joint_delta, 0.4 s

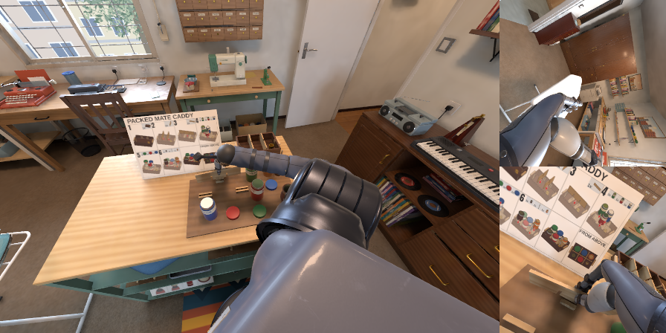R joints 4 52 -13 109 20 -73 75, 502 -417 82, 12 13 -98, 70 -71 -1, 1, tips 14 37 126, 24 52 126, 6 54 125, -10 41 59, -21 41 54. L joints 48 39 -8 132 9 -97 148, 556 336 573, 96 -23 17, -28 -86 42, 96, tips 15 12 123, 21 -106 124, 4 -106 125, -13 -107 122, -28 -104 102. Torso joints 779. Base. Head -57 47. Camera 95 -67 674, 37 -56 -74, -83 -55 0

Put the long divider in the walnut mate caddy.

R459595610507626511451499t503517494i499495498m500496498r500501498l500501497 B500500500
